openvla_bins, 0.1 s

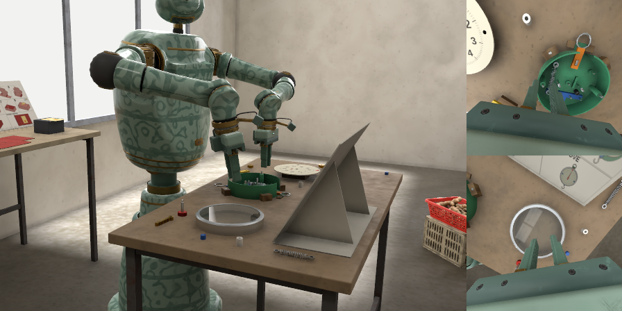R 3 51 1280, 16 95 28, 34 22 -92, 25. L 113 27 1690, -2 98 20, -43 17 -89, 22. Base. Camera 458, 2 -98 -21

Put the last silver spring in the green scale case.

140 133 110 128 152 123 58 128 122 141 128 131 129 51 128 128 128
